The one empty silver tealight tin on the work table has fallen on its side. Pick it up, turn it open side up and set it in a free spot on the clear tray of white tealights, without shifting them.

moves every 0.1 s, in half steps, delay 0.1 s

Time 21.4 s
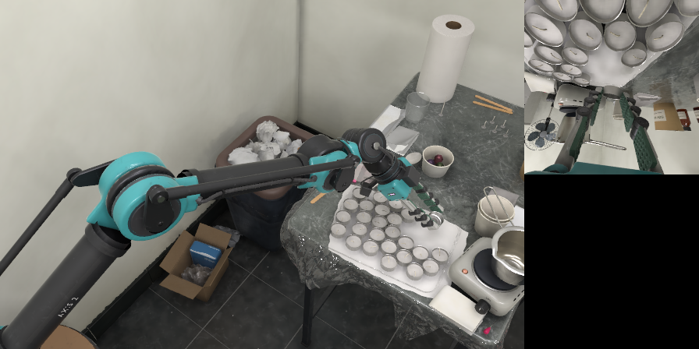C548 R591732420572566478534494594035

R496508498485488492500
R496504500
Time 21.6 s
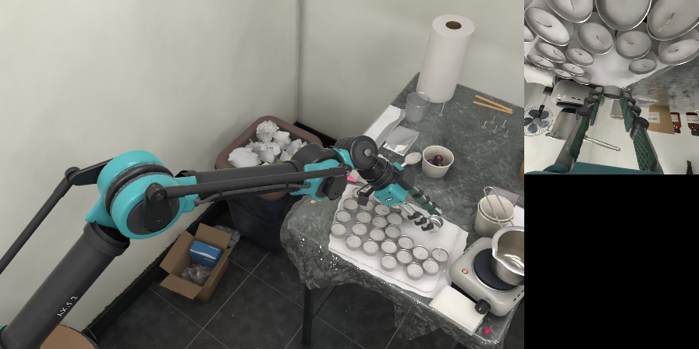C548 R590733420574564478530498596035

R496498500498498500500
hold
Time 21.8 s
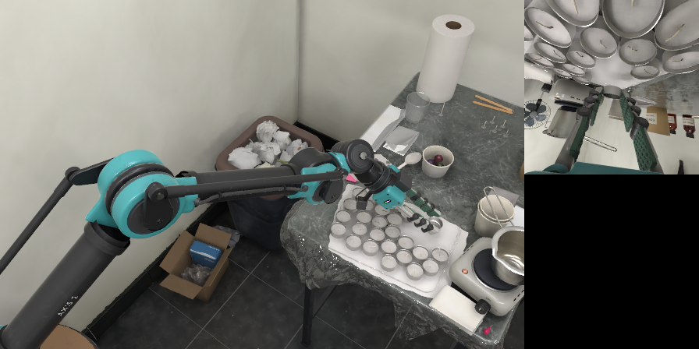C548 R590733420575562478528500596035

hold
R500510500
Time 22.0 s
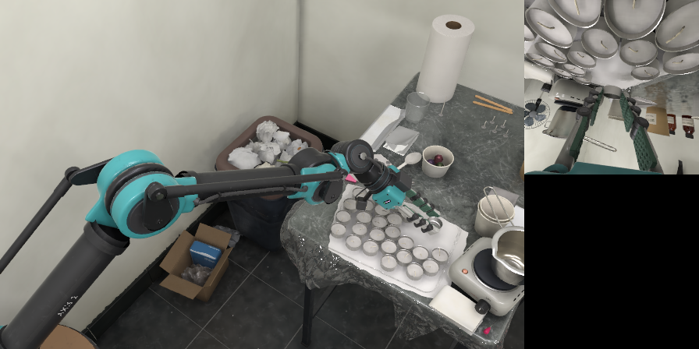C548 R590733420575563478528500596035

R500522500
R498522500
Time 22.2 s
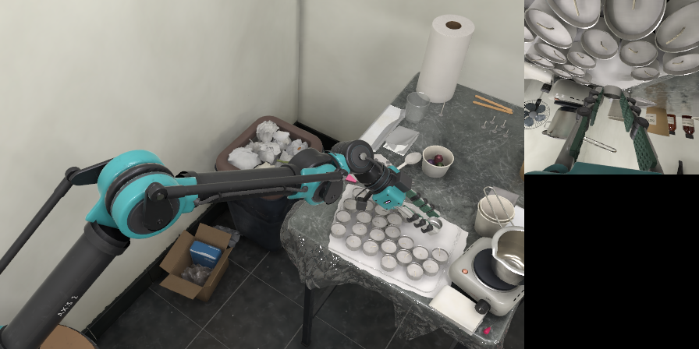C548 R591736420575562478528500596035

R498514500502500500500
R498506500
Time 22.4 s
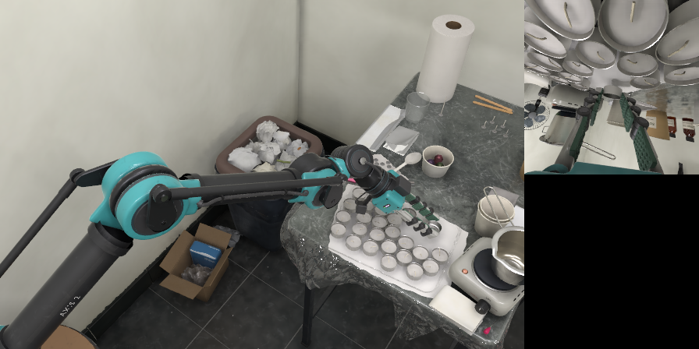C548 R591738420575562478528500596035

R496502500
hold
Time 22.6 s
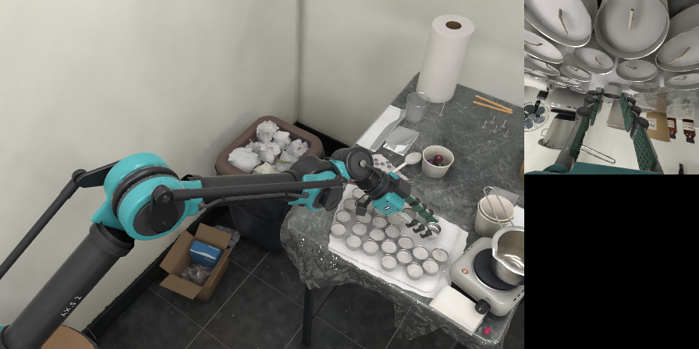C548 R591739420575563479528500596035

R498496500
hold
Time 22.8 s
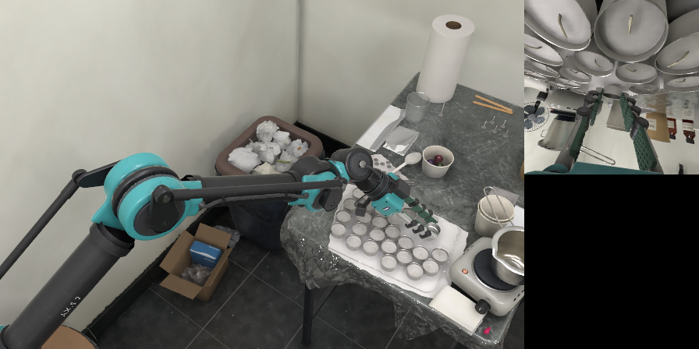C548 R591739420575563479528500596035

hold
R496496500500500500515
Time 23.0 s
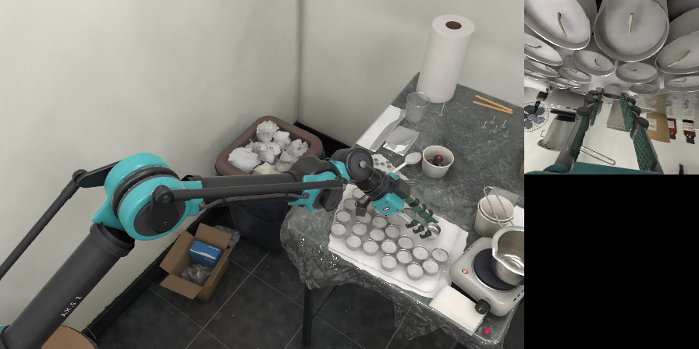C548 R590740420575563479528500596035

R496496500500500500511
hold
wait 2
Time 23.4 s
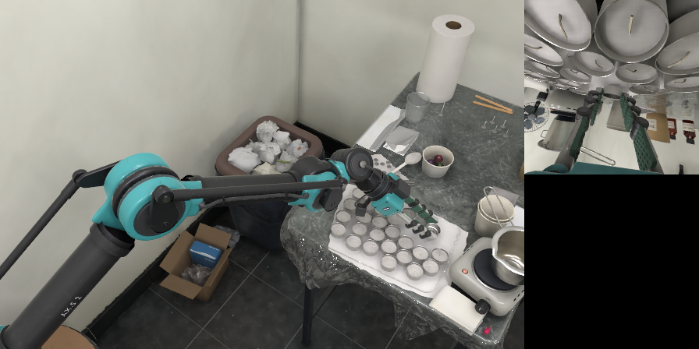C548 R590740420575563479528500596035

hold
hold
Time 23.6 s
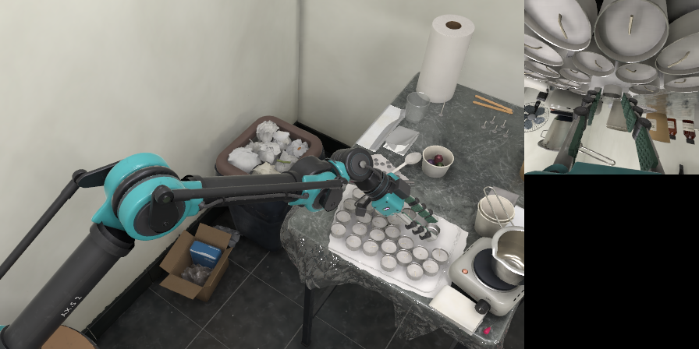C548 R590740420575563479528500596046

hold
R498492500
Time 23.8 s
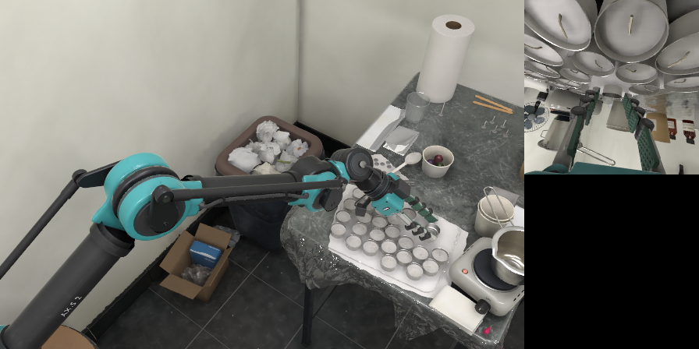C548 R590740420575563479528500596046

R496484500
R492472501
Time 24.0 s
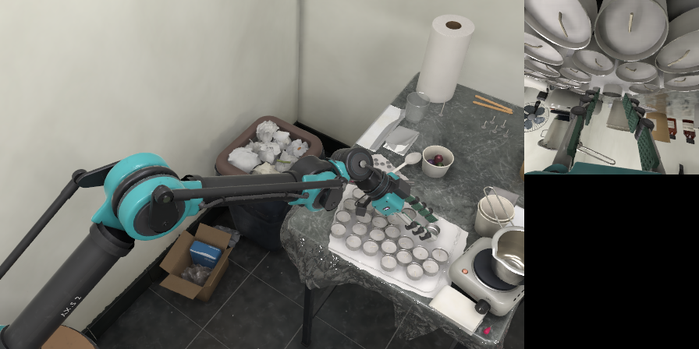C548 R590738420575563479528500596046

R488456503
R481440504500500498540
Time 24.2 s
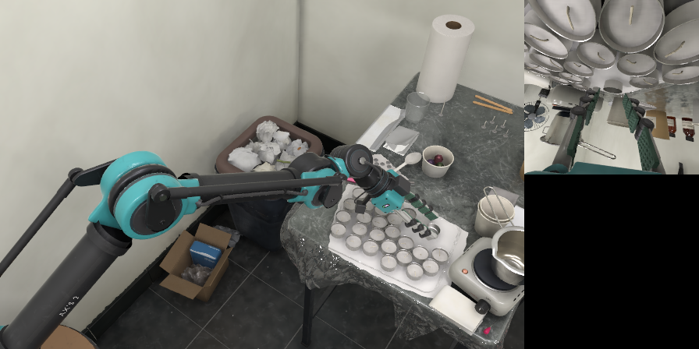C548 R589733420575563479528500596046

R473428507500500498540
R469422509500500500540
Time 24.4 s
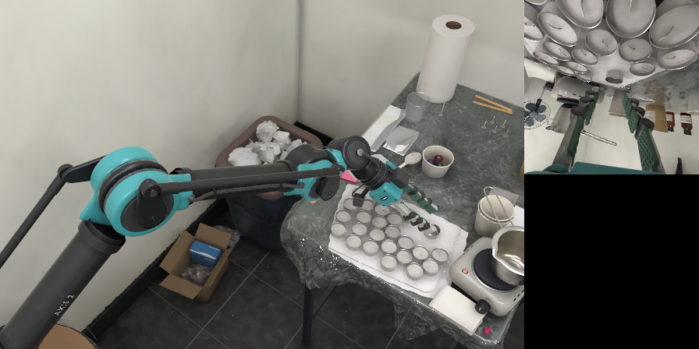C548 R586725421575563479528499596047

R465424510500500500540
R463432510500500498540
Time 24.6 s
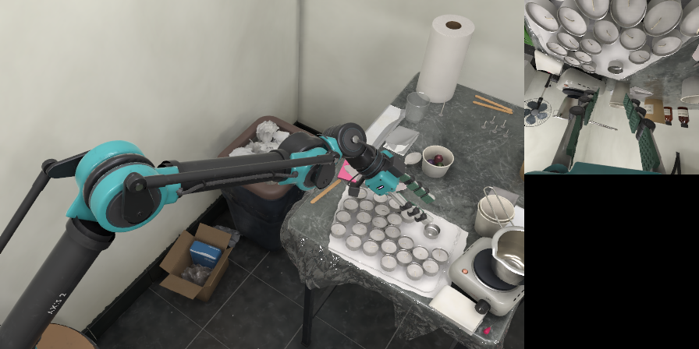C548 R583719422575563479528499596059

R469446509498500498540
R477460503498500500540
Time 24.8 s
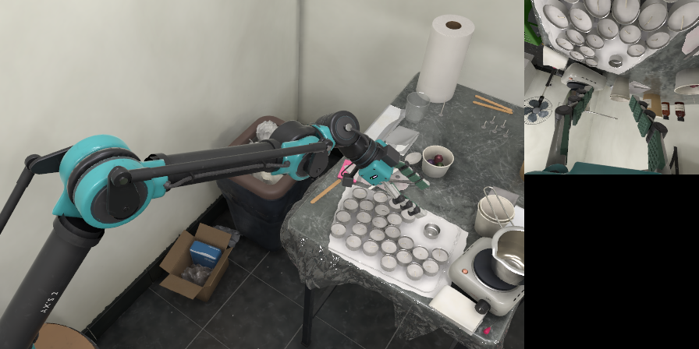C548 R580713423575562479528500596086

R488478503500500500530
R494490501
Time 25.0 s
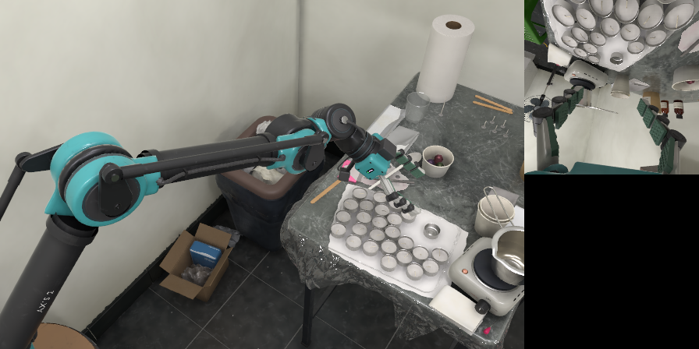C548 R578711423575563479528500596115

hold
hold
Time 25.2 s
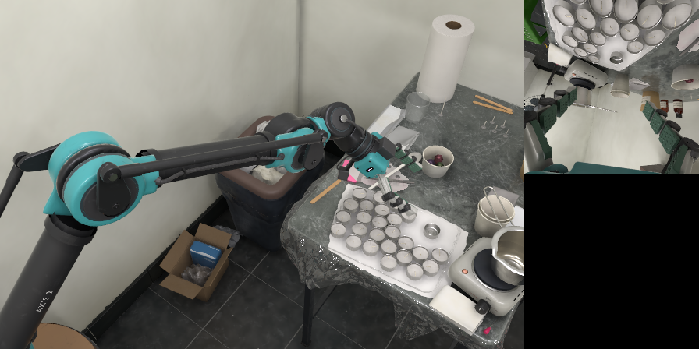C548 R578710423575563479528500596116

hold
hold
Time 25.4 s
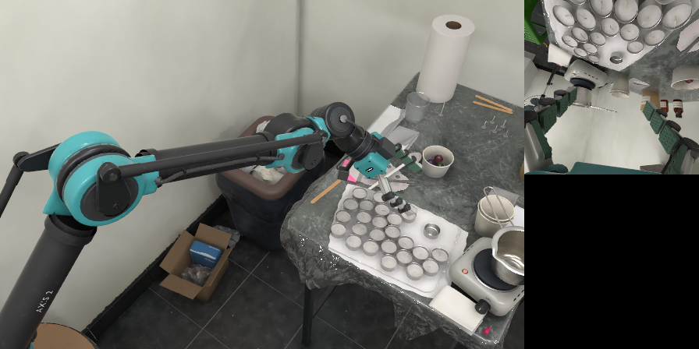C548 R578710423575563479528500596116

hold
hold
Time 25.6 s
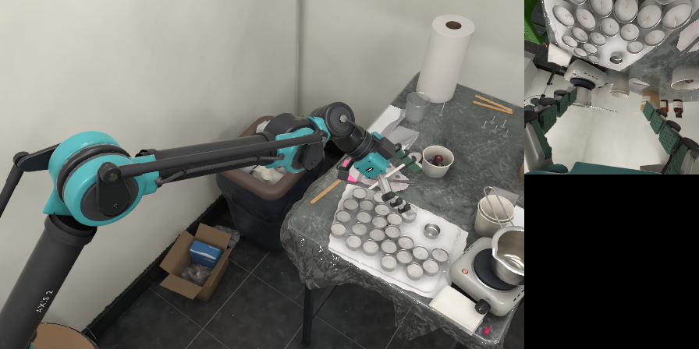C548 R578711423575563479528500596116

hold
hold
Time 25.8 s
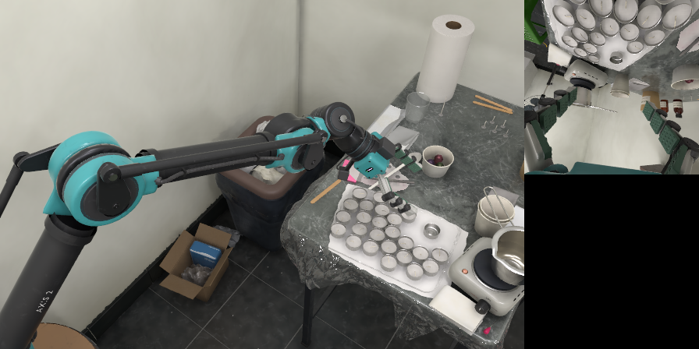C548 R578711423575563479528500596116

done
